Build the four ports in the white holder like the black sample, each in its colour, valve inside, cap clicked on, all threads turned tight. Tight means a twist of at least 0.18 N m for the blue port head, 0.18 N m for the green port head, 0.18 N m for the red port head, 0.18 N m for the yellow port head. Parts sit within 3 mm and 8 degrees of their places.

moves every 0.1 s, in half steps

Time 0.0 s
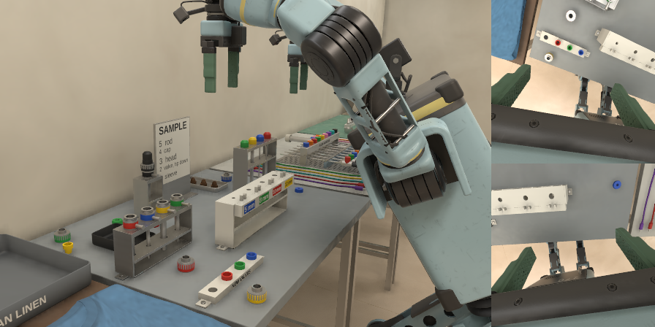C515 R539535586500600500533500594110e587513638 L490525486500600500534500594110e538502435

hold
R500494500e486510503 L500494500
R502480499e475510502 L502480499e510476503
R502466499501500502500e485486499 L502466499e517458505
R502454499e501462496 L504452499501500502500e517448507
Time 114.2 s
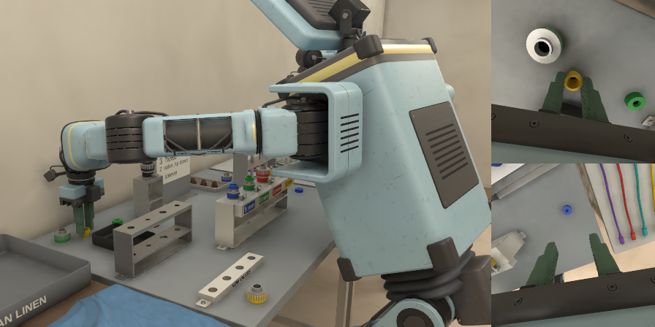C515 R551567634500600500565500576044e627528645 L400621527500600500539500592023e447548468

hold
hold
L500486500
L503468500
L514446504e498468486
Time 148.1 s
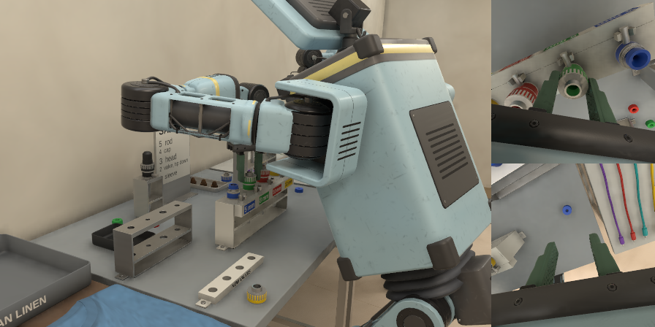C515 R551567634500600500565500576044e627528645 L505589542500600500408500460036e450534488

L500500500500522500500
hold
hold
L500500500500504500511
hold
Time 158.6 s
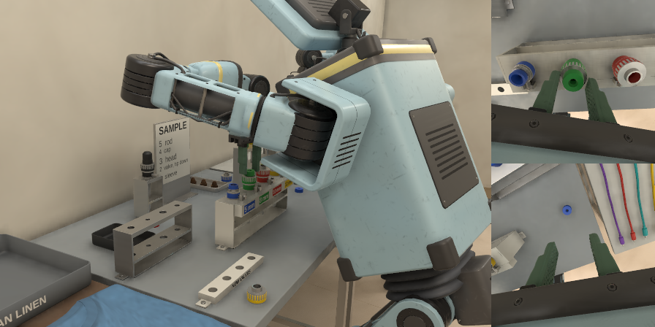C515 R551567634500600500565500576044e627528645 L505583542500600500572500570036e451521487

L500480500
L500486500
L498492501
hold
hold
L500500500500500500476
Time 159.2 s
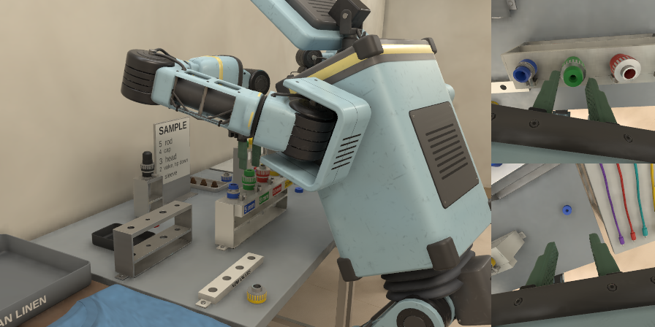C515 R551567634500600500565500576044e627528645 L505581542500600500572500570036e452519487

hold
hold
hold
hold
L500508500
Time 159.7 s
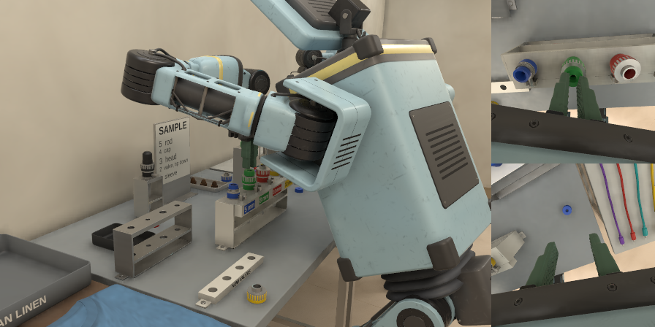C515 R551567634500600500565500576044e627528645 L505581542500600500572500570012e452519487

L500514500
L500516500
L500516500
L502518499
L502520499
L502520499
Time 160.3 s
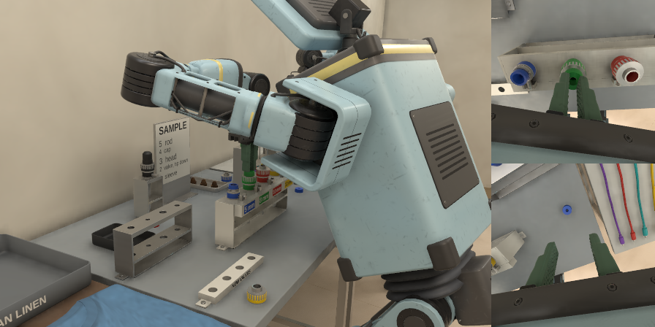C515 R551567633500600500565500576044e627528645 L505583542499600500572500570012e452521487

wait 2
L502506499
L499492498500500500530
L487480500501498502500
L470474502503494503500
L441492505505492506500
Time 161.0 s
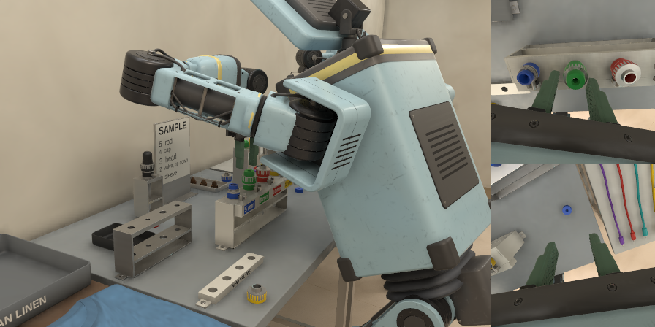C515 R551567634500600500565500576044e627528645 L502579542498600501570500571042e451519485

L414516507506490508500
L403536506508488509500e486526446
L401544507508488509500e487524448
L404544508508488509500
L403546509509488511500
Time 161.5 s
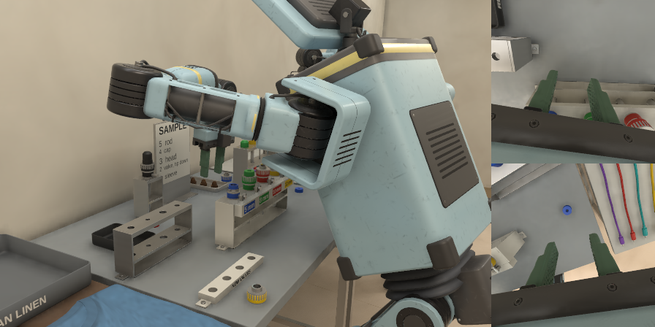C515 R551567634500600500565500576044e627528645 L477588544490599507562500578042e448526472

L404548508509488511500
L404546508506488510500
L404548508506488510500
L407550508508488512500e498522488
L414554507508488512500
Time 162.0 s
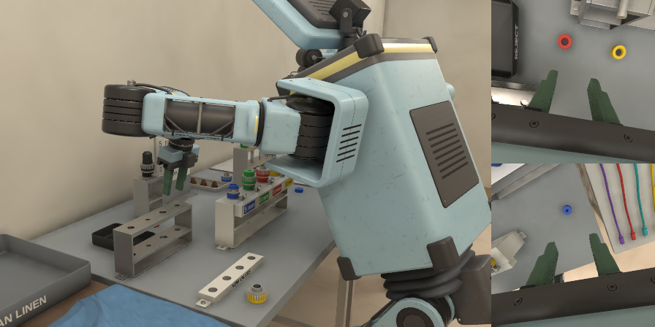C515 R551567634500600500565500576044e627528645 L452601546480597512553501585042e447534465

L429554505506490510500
L454546505505494506500
L479534502504496505500
L493518501
hold
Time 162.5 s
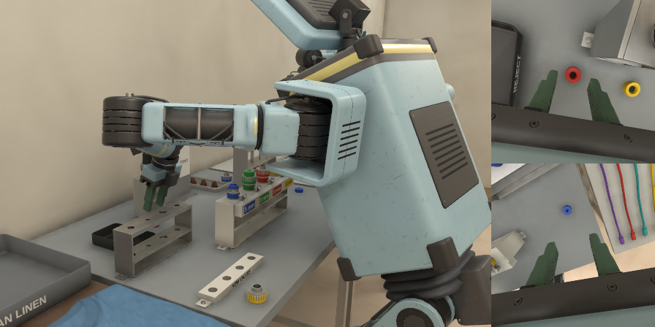C515 R551567634500600500565500576044e627528645 L440612547474596514548500588042e447539465

L501500502
hold
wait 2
L500510500
L501524502
L500542503
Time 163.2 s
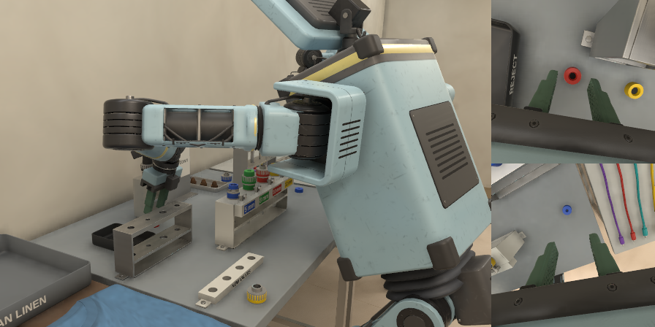C515 R551567634500600500565500576044e627528645 L441615547474595514548500588042e447541466

L500550503e500518513
L500544500
L500530500
L502516499
hold
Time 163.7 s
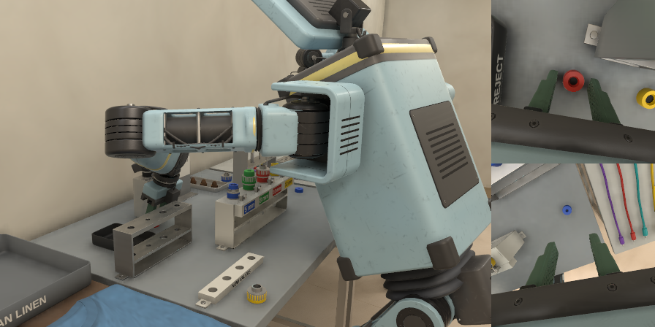C515 R551567634500600500565500576044e627528645 L441624547474595514548500588042e447544468

hold
L500500500500500500481
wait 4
L500500500500500500495
hold
hold
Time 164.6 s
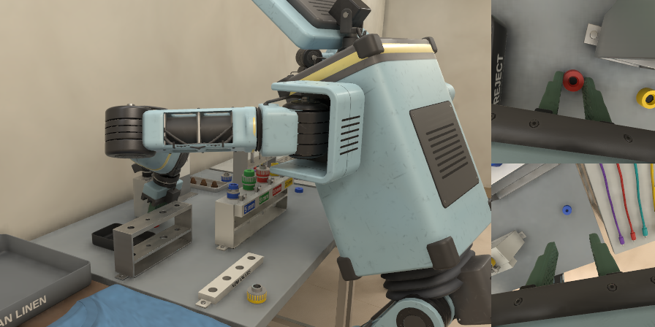C515 R551567634500600500565500576044e627528645 L441624547474595514548500588028e447544468

L500486500
L501468502
L513444502
L524424503e500462497
L545416507e501456504
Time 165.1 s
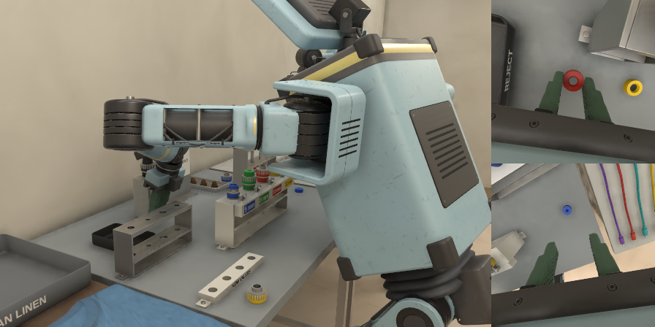C515 R551567634500600500565500576044e627528645 L443612548474595514548500588028e447539466

L563420509e502462514
L577428513e502466524
L583434514e504462533
L585436514
L588440514
